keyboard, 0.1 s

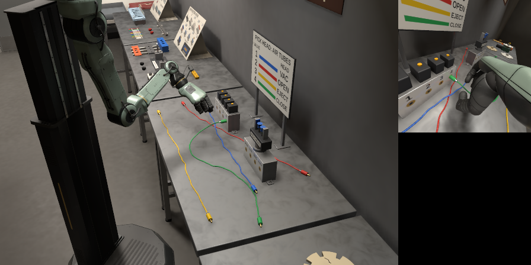R 4 883 1603, 36 93 10, 57 -13 -81, 15, tips 22 32 129, 23 80 131, 8 52 89, -13 48 79. Base. Camera 1862, -2 53 85, 100 4 0

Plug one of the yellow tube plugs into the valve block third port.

> a14 r1 w7 q4
